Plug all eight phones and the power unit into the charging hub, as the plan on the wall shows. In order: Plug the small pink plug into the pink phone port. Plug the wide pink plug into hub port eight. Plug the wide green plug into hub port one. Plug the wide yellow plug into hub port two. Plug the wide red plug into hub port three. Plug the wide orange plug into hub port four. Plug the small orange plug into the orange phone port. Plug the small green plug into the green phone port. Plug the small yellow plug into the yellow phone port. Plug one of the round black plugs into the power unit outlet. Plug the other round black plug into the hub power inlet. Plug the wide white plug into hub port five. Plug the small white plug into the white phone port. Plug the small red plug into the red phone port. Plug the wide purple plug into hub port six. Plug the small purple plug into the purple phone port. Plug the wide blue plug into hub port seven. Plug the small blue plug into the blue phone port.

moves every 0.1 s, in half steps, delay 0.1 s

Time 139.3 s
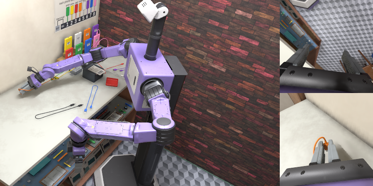C537 R359792595430557457448500585015e468739658 L474760448500600500524500403094e556688442

hold
hold
R499498472498498500500
R501496442498496502500
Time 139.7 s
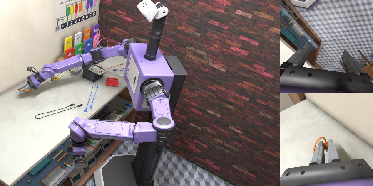C537 R359792594430557457448500585015e468739658 L474760448500600500524500403094e556688442

R503492399494488505500e487512445
R506490369493480509500
R514488350489474513500
R523488341487472515500
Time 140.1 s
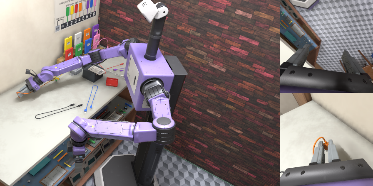C537 R359792583431555452443501582015e467740651 L474759448500600500524500403094e556688442

R535486338486472517500
R541486341487474515500
R540490372491482511500
R532492409495488507500
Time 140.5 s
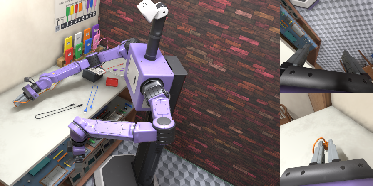C537 R364790558436546439431501572015e465741640 L474759448500600500524500403094e556688442

R521494446
R509498473498498502500
hold
hold
